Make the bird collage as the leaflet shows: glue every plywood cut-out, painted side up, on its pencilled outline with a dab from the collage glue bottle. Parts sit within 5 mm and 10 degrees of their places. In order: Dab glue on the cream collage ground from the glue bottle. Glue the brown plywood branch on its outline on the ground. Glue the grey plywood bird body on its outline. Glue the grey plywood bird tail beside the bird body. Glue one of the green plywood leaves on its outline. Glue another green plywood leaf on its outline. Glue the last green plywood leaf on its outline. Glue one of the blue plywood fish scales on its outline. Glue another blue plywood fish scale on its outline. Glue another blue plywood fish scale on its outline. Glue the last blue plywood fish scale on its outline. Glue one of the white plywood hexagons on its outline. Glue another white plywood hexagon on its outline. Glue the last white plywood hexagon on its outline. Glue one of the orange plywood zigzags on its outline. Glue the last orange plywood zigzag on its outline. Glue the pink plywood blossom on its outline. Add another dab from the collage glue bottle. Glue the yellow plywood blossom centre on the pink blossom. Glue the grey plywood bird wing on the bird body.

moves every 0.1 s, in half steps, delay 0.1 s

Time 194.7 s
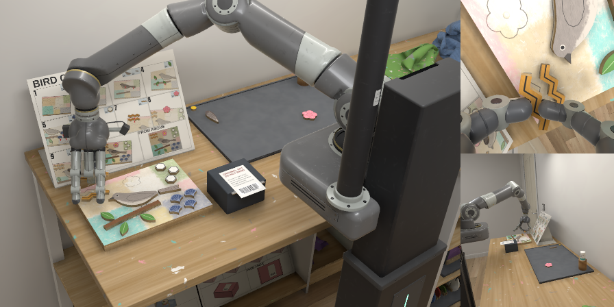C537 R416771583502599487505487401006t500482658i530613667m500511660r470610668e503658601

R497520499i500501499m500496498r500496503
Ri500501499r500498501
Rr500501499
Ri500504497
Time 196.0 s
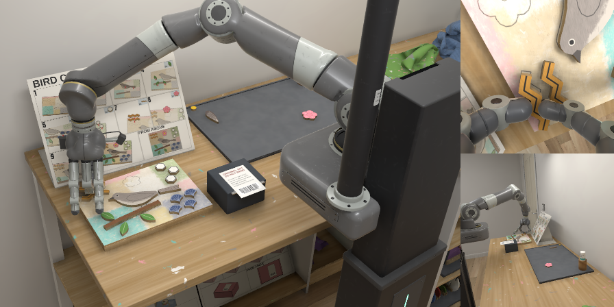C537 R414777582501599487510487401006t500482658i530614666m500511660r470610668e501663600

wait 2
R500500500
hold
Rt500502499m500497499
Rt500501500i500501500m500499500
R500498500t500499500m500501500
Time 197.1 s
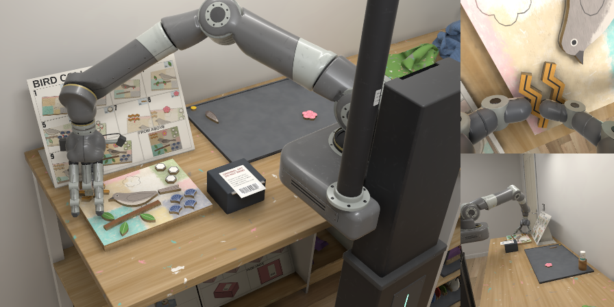C537 R414778582501599487510487401009t500481658i530615665m500513661r470610668e500664600

R503496501t500499500i500506495m500504500r500511492
R507478503500502500500t500491500m500511500r500509493
R517462508500506500500t500483501i500505496m500519501r500506495
R550466523500514500500t500483502m500517502
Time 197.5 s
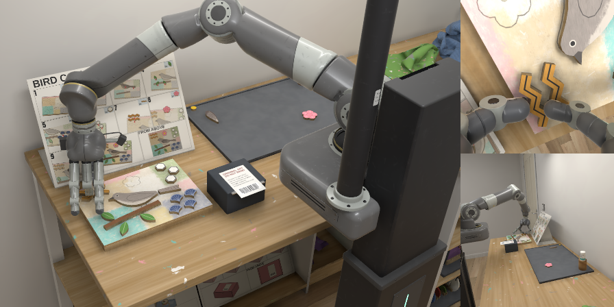C537 R415776582501599487510487401017t500479658i530621660m500519661r470621660e501662600

R581482540500522500500t500488502i500502498r500502498e560440548
R603492552500526500500i500502498m500505501e573440554
R613496557500528500500
R616498558502530499500i500503497
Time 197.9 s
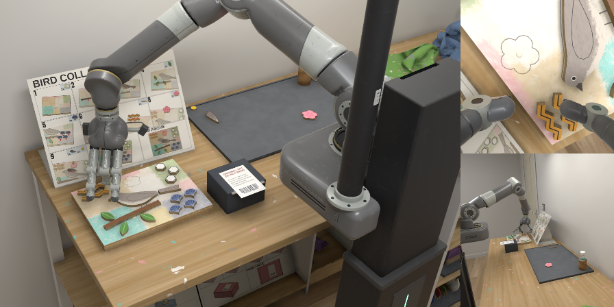C537 R431772590499599488495488401049t500463660i530622659m500535662r470624657e514649609

R616500558501530497500
R617500560499530498500
R617500560499530498500i500504496
R615500561501528497500
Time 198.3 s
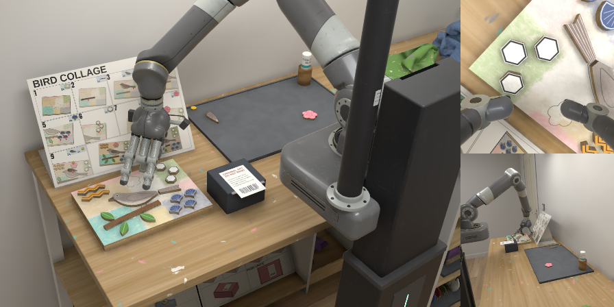C537 R457771603496599489471489405051t500462660i530622659m500536662r470624657e532635616

R613500562501528497500
R612500563501530497500
R611500566502530499500
R610500568502530499500
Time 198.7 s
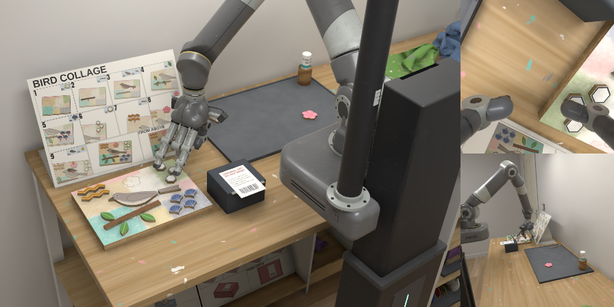C537 R482771617494599491450489414051t500462660i530622659m500536662r470624657e549626618

R609500569499530498500
R608500572499526498500
R607500575501522497500e577494511
R606500573501514497500
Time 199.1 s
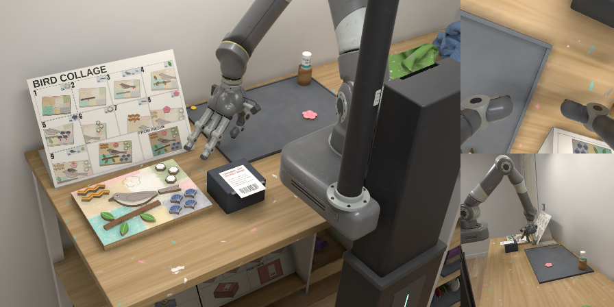C537 R507771633493599493432490427051t500462660i530622659m500536662r470624657e566622619

R603500575
R602500578
R602500578
R601500581
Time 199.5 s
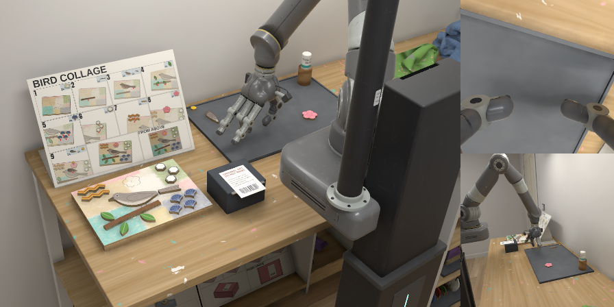C537 R530771650493600493428490431051t500462660i530622659m500536662r470624657e584623622

R600500582
R598502578
R594500576
R583500566
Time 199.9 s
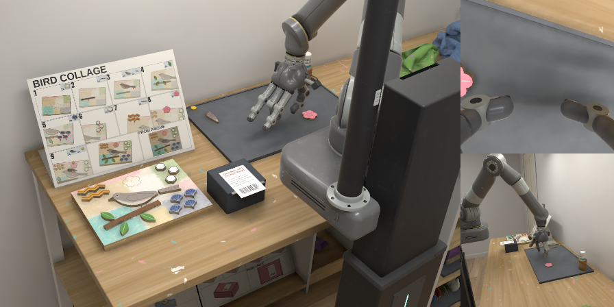C537 R553771668493600493428490431051t500462660i530622659m500536662r470624657e599627624

R569502554
R551506541
R535510530
R517508516
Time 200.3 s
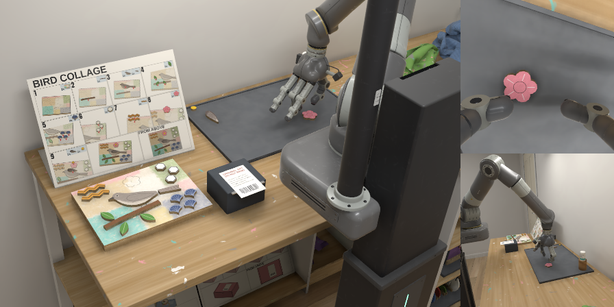C537 R569772680493599493428490431051t500462660i530622659m500536662r470624657e608632625

hold
hold
hold
R502514499
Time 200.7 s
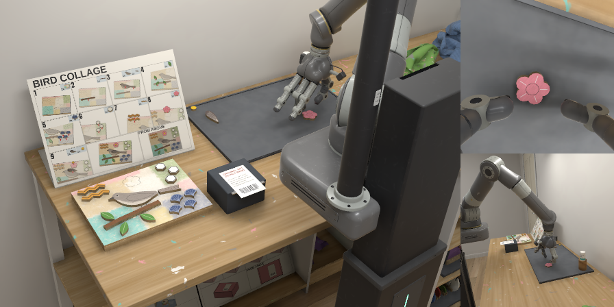C537 R571773682493600493428490432051t500462660i530622659m500536662r470624657e608633626

R501530497
R499534498
R500528500
R500522500
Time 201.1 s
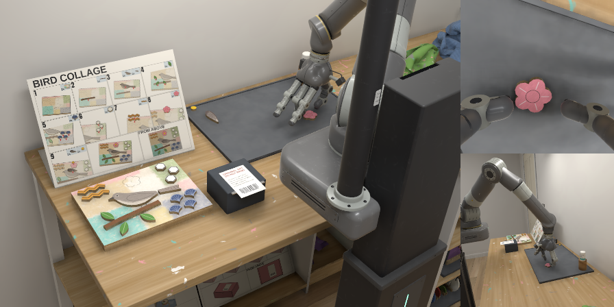C537 R571778682493600493428491431051t500462660i530622659m500536662r470625657e608636628

R500516500
R500508500
hold
hold
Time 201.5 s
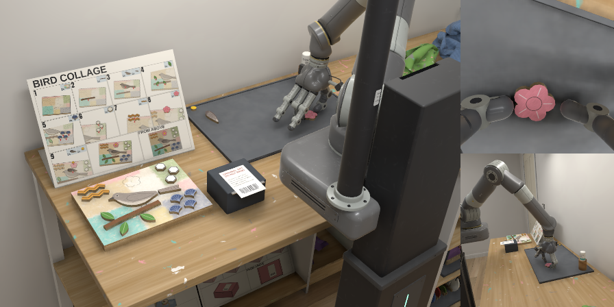C537 R571782682493600493428491432051t500462660i530622659m500536662r470625657e608639630

R500502500t500504498i500503498m500496498
R500504500t500505498m500495498
R500504500t500505498
R500504500m500497499
